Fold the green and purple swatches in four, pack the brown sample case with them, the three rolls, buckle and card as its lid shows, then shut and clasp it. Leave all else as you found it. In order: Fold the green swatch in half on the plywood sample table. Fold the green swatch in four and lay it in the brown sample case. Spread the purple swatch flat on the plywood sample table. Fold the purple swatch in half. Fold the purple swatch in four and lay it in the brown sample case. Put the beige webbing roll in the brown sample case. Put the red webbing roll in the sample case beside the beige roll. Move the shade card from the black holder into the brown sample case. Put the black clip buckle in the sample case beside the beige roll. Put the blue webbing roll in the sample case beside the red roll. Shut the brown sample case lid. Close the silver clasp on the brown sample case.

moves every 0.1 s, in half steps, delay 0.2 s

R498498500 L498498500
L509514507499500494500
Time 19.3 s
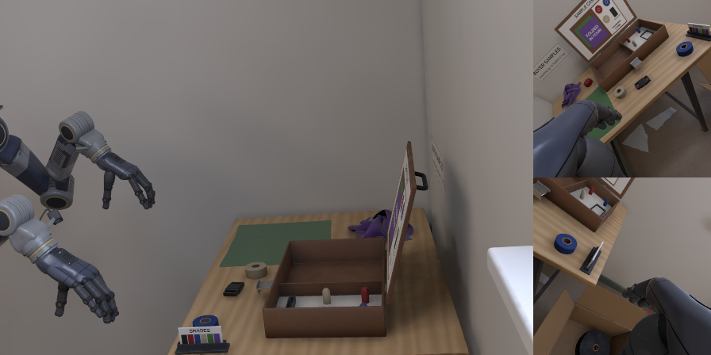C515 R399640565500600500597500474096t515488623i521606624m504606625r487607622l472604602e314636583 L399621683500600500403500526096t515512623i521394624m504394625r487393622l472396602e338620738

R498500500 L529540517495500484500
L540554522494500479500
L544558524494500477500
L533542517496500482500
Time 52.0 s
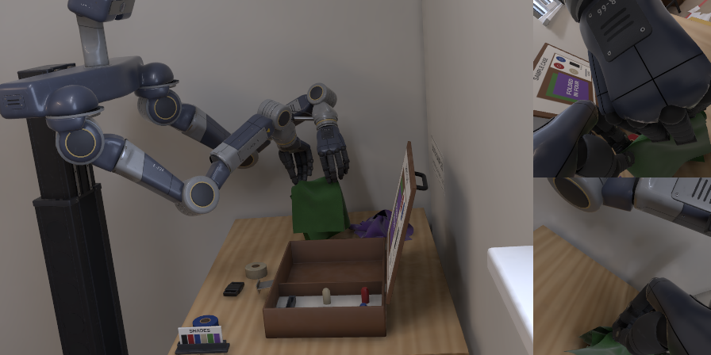C515 R510625719510599498527499596000t512540624i517547624m504549626r488547622l472549610e448611651 L534626715510600499507501600001t516464625i520448626m504448626r487453622l472451609e473611767

hold
L498498498
hold
hold
hold
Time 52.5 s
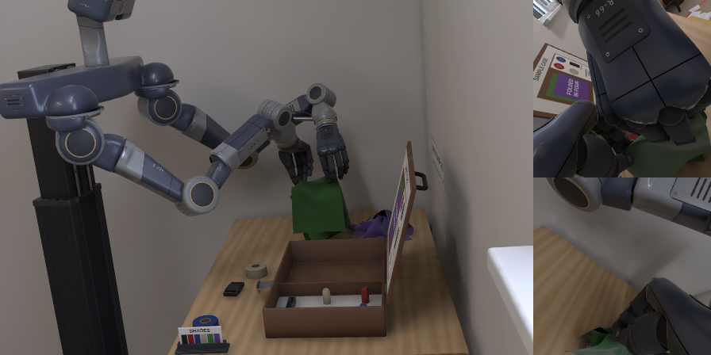C515 R510625719510599498527499596000t512540624i517547624m504549626r488547622l472549610e448611651 L534625715510599499507501600001t516464625i520448626m504448626r487453622l472451609e472611767

hold
hold
hold
hold
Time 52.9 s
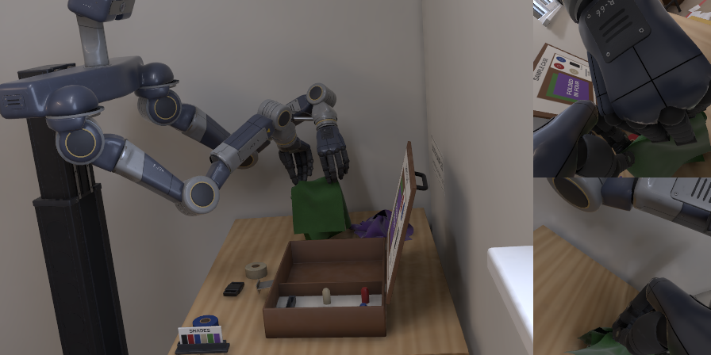C515 R510625719510599498527499596000t512540624i517547624m504549626r488547622l472549610e448611651 L534625715510599499507501600001t516464625i520448626m504448626r487453622l472451609e472611767

hold
hold
hold
hold
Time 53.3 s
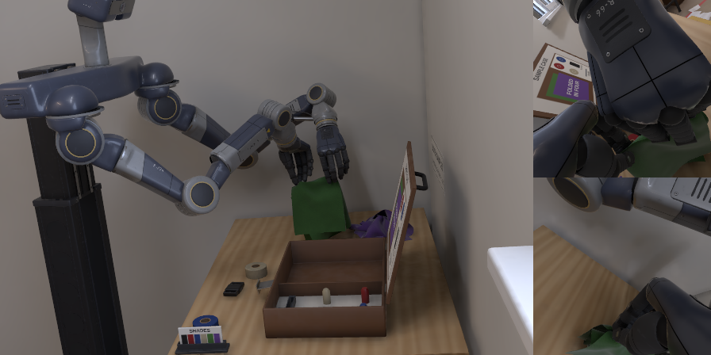C515 R510625719510599498527499596000t511540624i517547624m504548625r488547622l472549610e448611651 L534625715510599499507501600001t516464625i520448626m504448626r487453622l472451609e472611767

hold
hold
Rt504510497i503499499m500500499r500504500l500504500
hold
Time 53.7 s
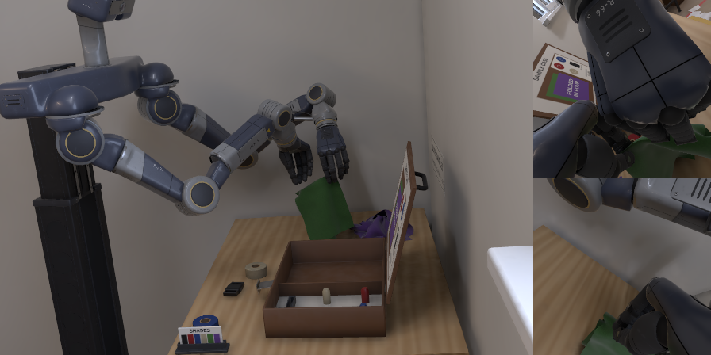C515 R510625719510599498527499596000t512540624i517547624m504548625r488547622l472549610e448611651 L534625715510599499507501600001t516464625i520448626m504449626r487453622l472451609e472611767

Rt504509497
Rt502506498i501501500m501500500
Rt502503499i501502500
hold
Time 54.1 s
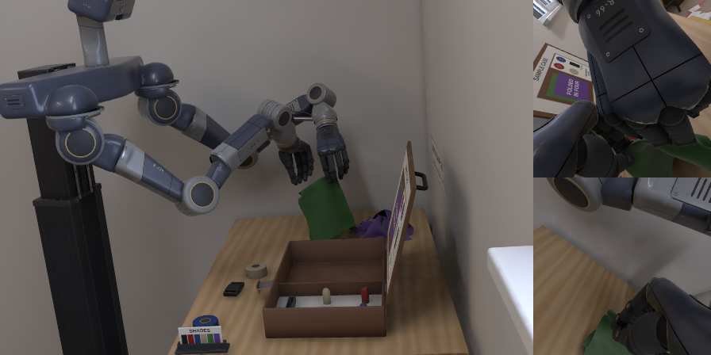C515 R510625719510599498527499596000t513540624i521548625m504549625r488551622l472553610e448611651 L534625715510599499507501600001t516464625i520448626m504449626r487453622l472451609e472611767

hold
hold
hold
hold
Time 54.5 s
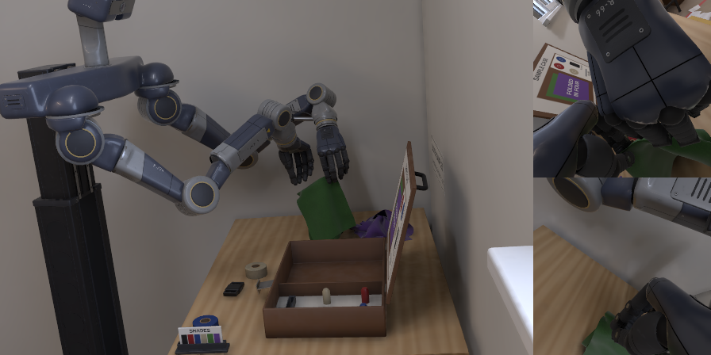C515 R510625719510599498527499596000t513539625i521548625m505550625r488551622l472553610e448611651 L534626715510599499507501600001t516464625i520448626m504449626r487453622l472451609e472611767

hold
hold
hold
hold
Ri500503501
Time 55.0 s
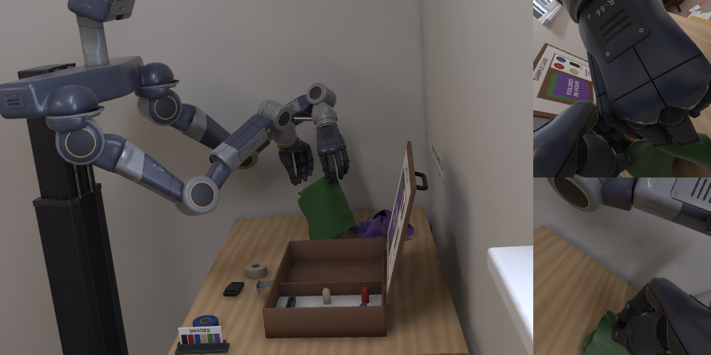C515 R510625719510599498527499596000t513539625i521548625m505550625r488551622l472553610e448611651 L534625715510599499507501600001t516464625i520448626m504449626r487453622l472451609e472611767

hold
Rt501504498i501502500
hold
Rt501504499i500501500
Rt501504499i500502500
Rt501499500i501510503m499505501r500505500l499505500
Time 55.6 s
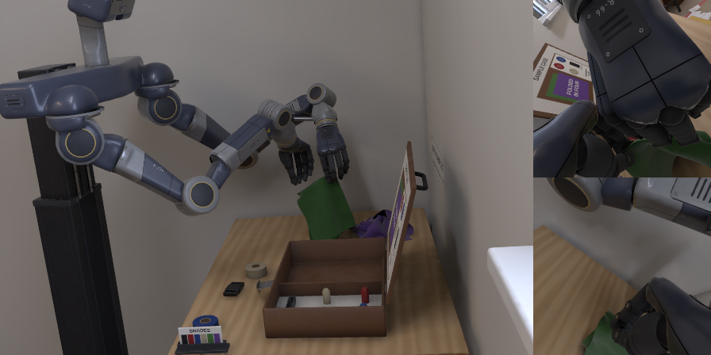C515 R510625719510599498527499596000t514539624i522548625m505550625r488551622l472553610e448611651 L534626715510599499507501600001t516464625i520448626m504449626r487453622l472451609e472611767

Rt501488500i501518502m499511500r500511500l499511501
Rt500479500i502522501m500519500r500521500l500520500
Rt500481500i499518500r500516500l501517500
Ri499513499m500514500
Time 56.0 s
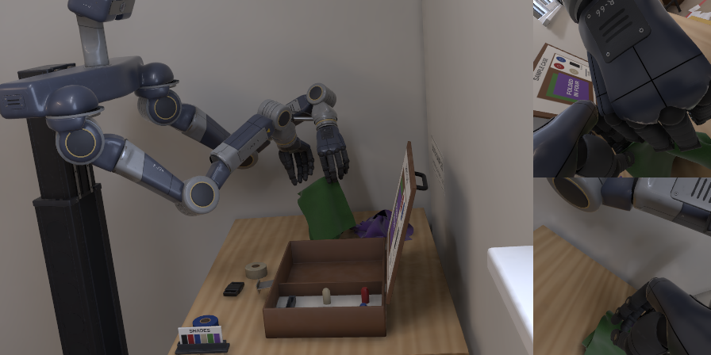C515 R510625719510599498527499596010t514533624i522559627m504557625r488558622l471561610e448611651 L534626715510599499507501600001t516464625i520448626m504449626r487453622l472451609e472611767

Ri499506499r500506500l501506499
hold
Rt501500500
Rt501501500i499499499
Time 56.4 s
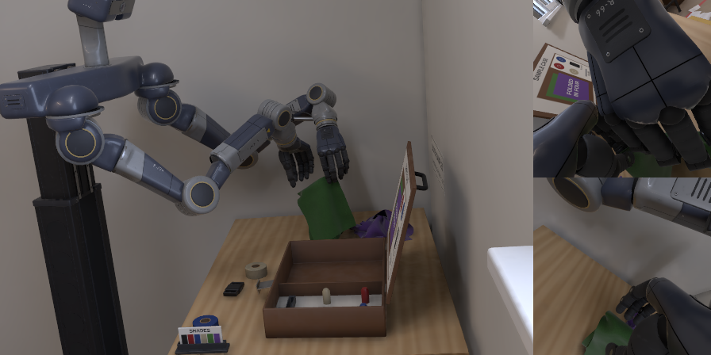C515 R510625719510599498527499596041t514518624i522575626m504574625r488574622l473576609e448611651 L534626715510599499507501600001t516464625i520448626m504449626r487453622l472451609e472611767

R498500500500502500500
R507506511500512498500
R516514521500522498500
R520520526500526500500
R520522526500526500500
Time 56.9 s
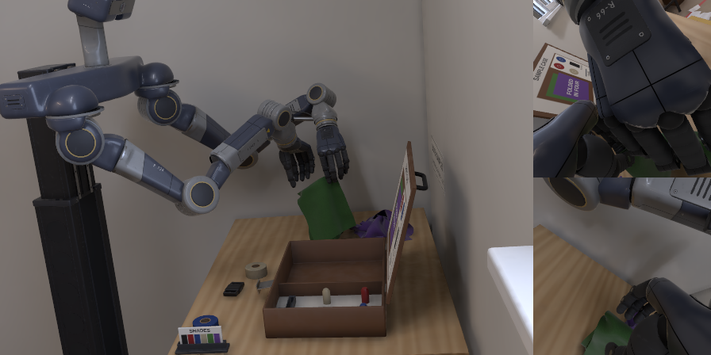C515 R511626720510599498531499595040t515519624i521574625m504574625r488575622l473577609e448611652 L534625715510599499507501600001t516464625i520448626m504449626r487453622l472451609e472611767

R513526517502516498500
R503530506502506498500
R498536498 Lt501480493i500514495m500506497
R496534498
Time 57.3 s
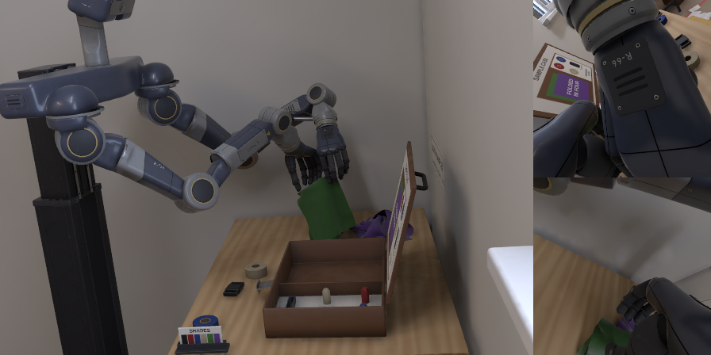C515 R515631725510599496546499589040t515519624i521574625m504574625r488575622l473577609e447611655 L534626716510599499507501600001t516464625i520448626m504449626r487453622l472451609e472611767

R496522498
Lt501479492
Lt501478492
hold
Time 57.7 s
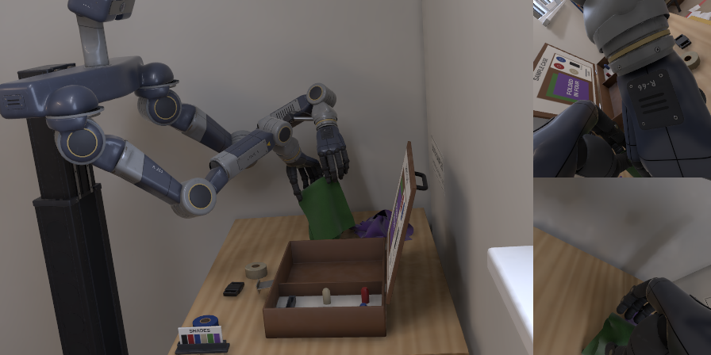C515 R515638725510599497547498588040t515519624i521574625m504574625r488575622l473577609e445613655 L534625715510599499507501600001t516464625i521448626m504449626r487453622l472451609e472611767

Lt501477492
R498498500t500501500m500499500r500497500l500498500 Lt501477491i498514494
Rt500504500i500497500m500495500r500494500l500495500 Lm500507497
Li499515494
Rt500504500i500497500m500495500r500494500l500495500
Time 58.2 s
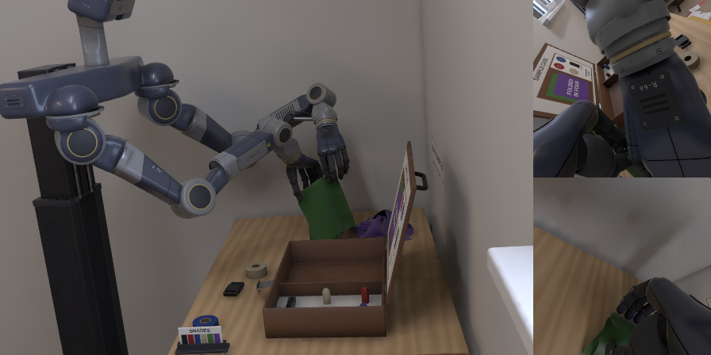C515 R515638725510599497547498588039t515520624i521574625m504574625r488574622l473576609e445613655 L534626715510599499507501600001t515464625i519448626m504449626r487453622l472451609e472611767

Rt500503500i500497500m500495500r500494500l500495500
Rt500503500i500497500m500495500r500494500l500495500
Rt500503500m500495500r500494500l500495500 Lt502477491
Rt500504500i500497500m500495500r500494500l500495500
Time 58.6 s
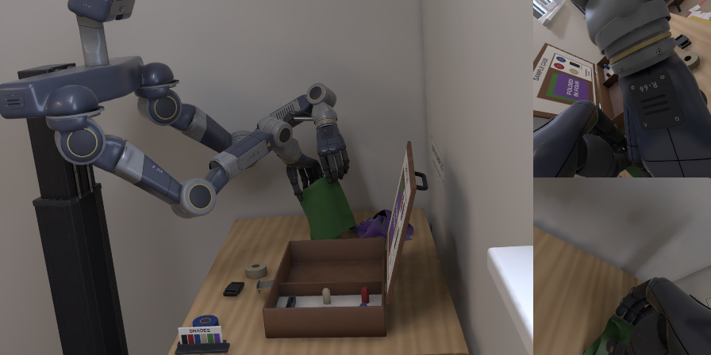C515 R515638725510599497547498588029t515524624i521570625m504567625r488566622l473569609e445613655 L534626715510599499507501600001t515464625i519448626m503449626r487453622l472451609e472611767

Rm500495500r500494500l500495500
Rt500504500i500497500m500495500r500494499l500495500
Rt500504500i500497500m500495500r500494499l500495500
Rt500504500m500495500r500494500l500495500
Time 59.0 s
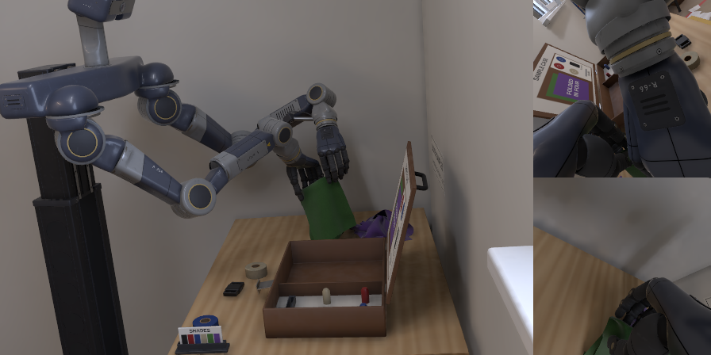C515 R515638725510599497547498588021t515528624i521566625m504561625r488558622l473563609e445613655 L534626715510599499507501600001t515464625i519448626m503449626r487453622l472451609e472611767

Rt500504500i500497500m500495500l500495500
Rt500504500i500497501m500495500r500495500l500495500
Rt499504500i500497501m500495500r500495500l500495500
Rt499504500i500496500m500495500l500495500
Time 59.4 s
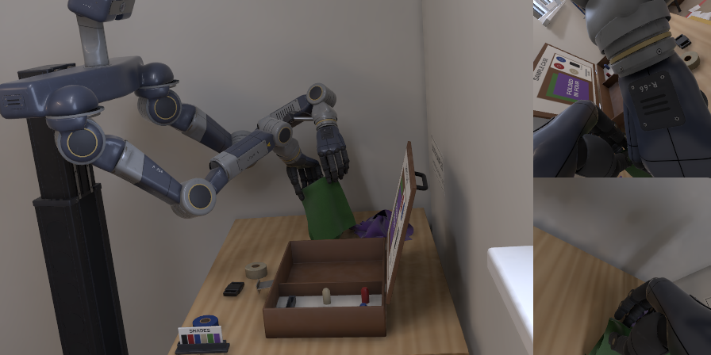C515 R515638725510599497547498588011t516533624i521563625m504554625r487552622l472557609e445613655 L534626715510599499507501600001t515464625i519448626m503449626r487453622l472451609e472611767

Rt500504500i500494500m500495500l500495500
Rt500505500i500494500m500496500l500496500
Rt500505500i500494500
Rt500506500i500493499
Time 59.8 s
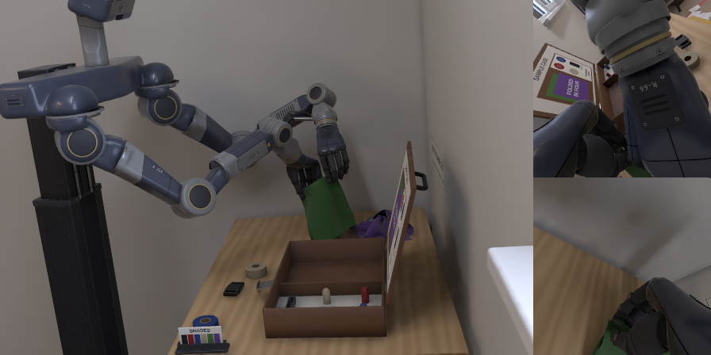C515 R515638725510599497547498588002t515536624i521558626m504549626r487547622l472551609e445613655 L534626715510599499507501600001t515464625i519448626m503449626r487453622l472451609e472611767

Rt500508500i500493499
Rt500504499i500493499
Ri500492498
Rt501513496i500493498m501495497
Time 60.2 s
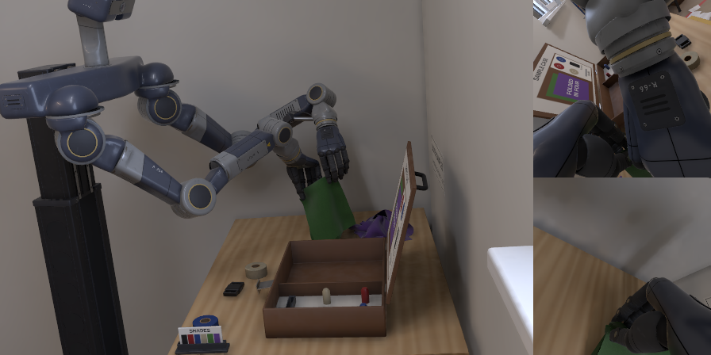C515 R515638725510599497547498588000t515537626i521554627m503550627r487547622l472549609e445613655 L534626715510599499507501600001t515464625i519448626m503449626r487453622l472451609e472611767

Rt502522493i499492496m501493496
Rt503529489i499489495m501491495
hold
hold
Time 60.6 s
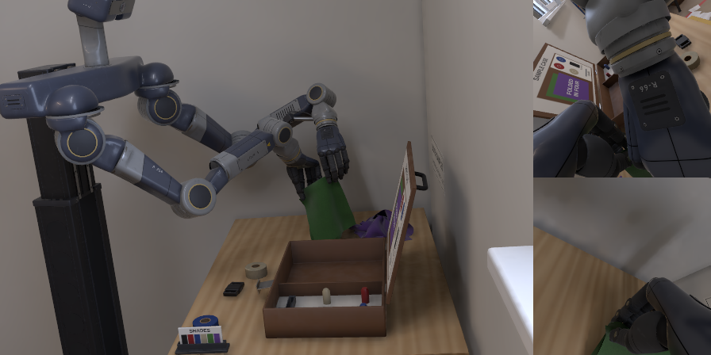C515 R515638725510599497547498588000t515537626i521553626m504550627r487547622l472549609e445613655 L534626715510599499507501600001t515464625i519448626m503449626r487453622l472451609e472611767

hold
R493488493500494500500
R487472485500488500500
R484460481500484500500
R480458478500482500500
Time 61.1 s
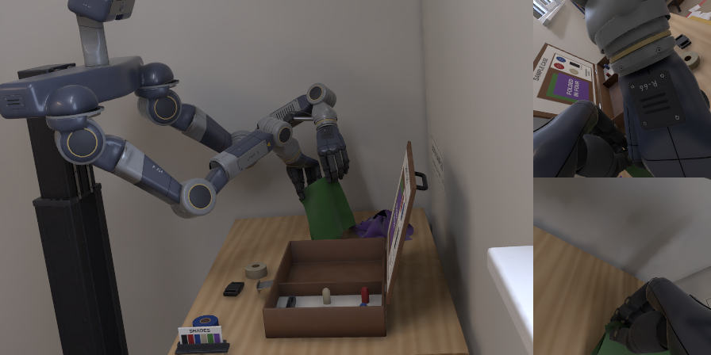C515 R515638725510599497545498589000t515538626i523553626m503550627r487547622l472549609e445613654 L534626715510599499507501600001t515464625i519448626m503449626r487453622l472451609e472611767

R480458478500480500500
R482458478500482500500
R485468485500488500500
R493486493500494500500
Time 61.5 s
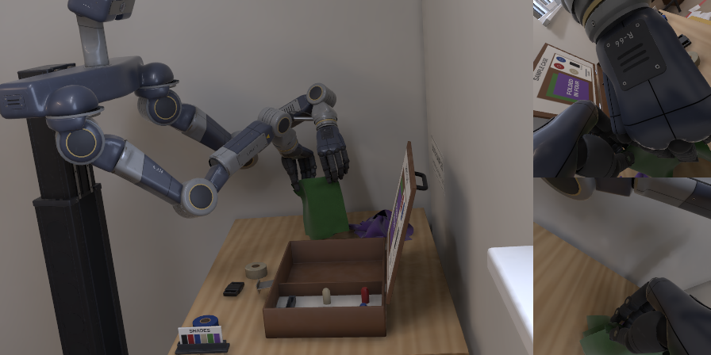C515 R511629721511599498533498594000t516538626i523553626m503550627r487547622l472549609e447612652 L534625715510599499507501600001t515464625i519448626m503449626r487453622l472451609e472611767

hold
hold
R496498500
hold
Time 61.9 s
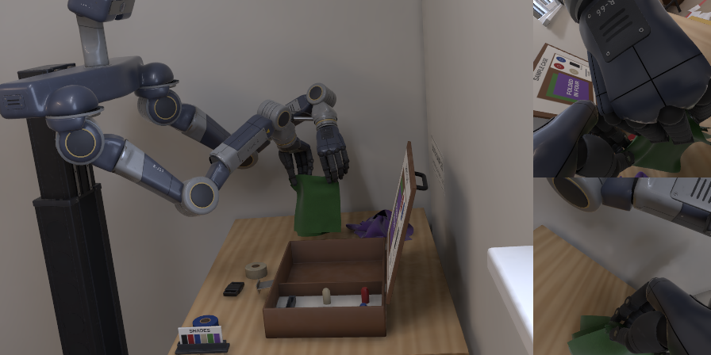C515 R510625719511599499527498596000t516538626i523553626m503550627r487547622l472549609e448611651 L534625715510599499507501600001t515464625i519448626m503449626r487453622l472451609e472611767

hold
hold
hold
hold
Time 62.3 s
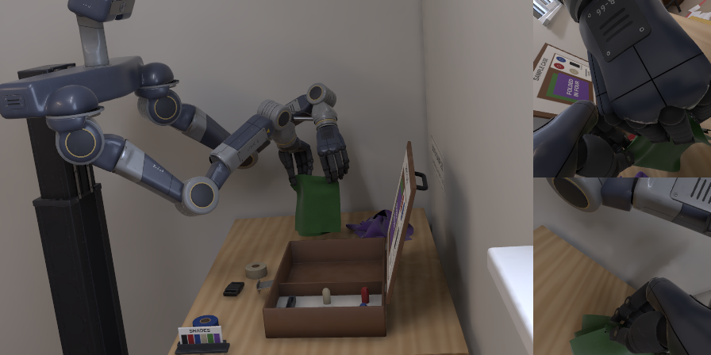C515 R510625719511599499527498596000t516538626i523553626m503550627r487547622l472549609e448611651 L534625715510599499507501600001t515464625i519448626m503449626r487453622l472451609e472611767

hold
R512496459498502496500 L512496459498502496500
R525496420499504492500 L523494418499502490500
R528496402499504490500 L529494400499504488500
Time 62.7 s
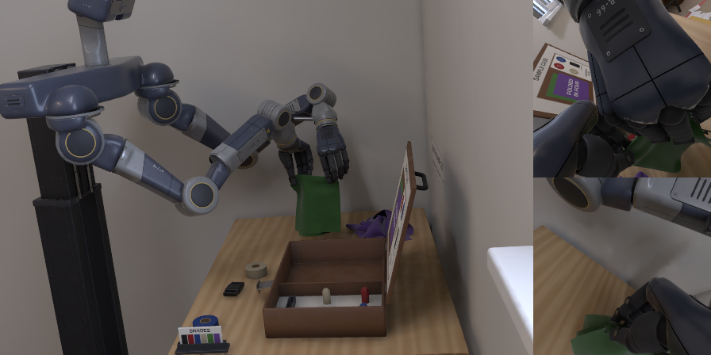C515 R510625719511599499528498596000t516538626i523553626m503550627r487547622l472549609e448611651 L534625715510599499507501600001t515464625i519448626m503449626r487453622l472451609e472611767

R526498404499502490500 L526498402499504488500
R518504409497502492500 L518506409499502490500
R507516414497502494500 L507516414499502492500e518494459
R497528419 L497528417e509500463
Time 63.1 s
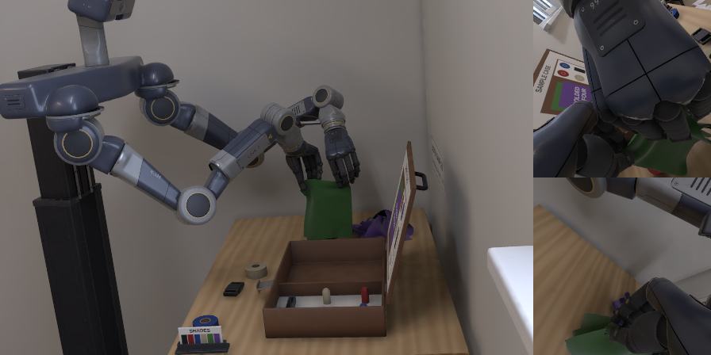C515 R516625700517598498530497595000t516538626i523553626m503550627r487548622l472549609e447615642 L540625696517598498510501600001t515464625i519448626m503449626r487453622l472451609e479608758

R491538421500500498500 L491536419498500498500e503508460
R487542421 L485542420e499512460
R485544420 L483544422
R482542424 L484542424
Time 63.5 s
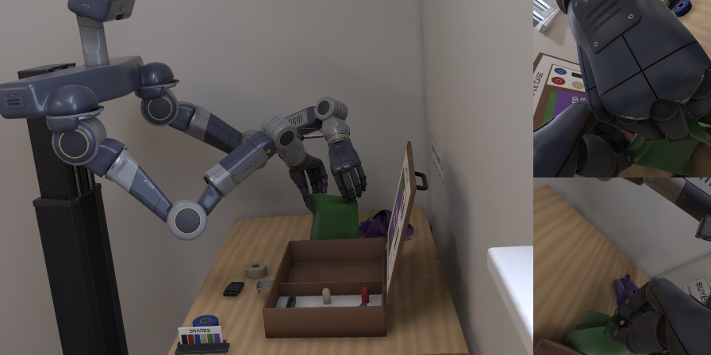C515 R517631682520598496530497595000t516538626i523553626m503550627r487548622l472549609e442621634 L541631678520598497510501599001t515464625i519448626m503449626r487453622l472451609e481608749

R484540426 L484540426
R486540429 L484540428
R486540431 L484540430
R486540435 L486540435
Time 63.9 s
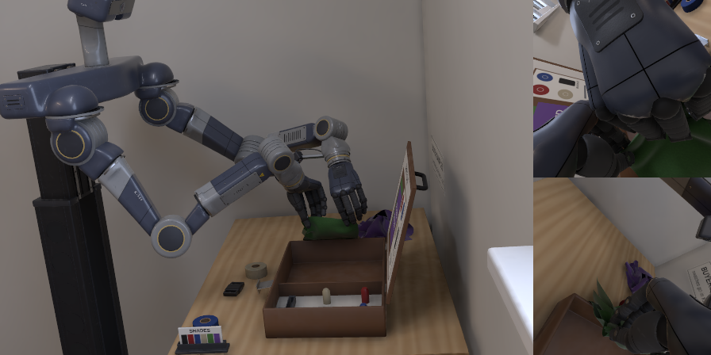C515 R514640666521598497530497595000t516538626i523553626m503550627r487548622l472549609e434627628 L538640661520598497511501599001t515464625i519448626m503449626r487453622l472451609e481610740

R487540439 L487540441
R487540443 L489540445
R488542449 L488540449
R490540453 L490538453
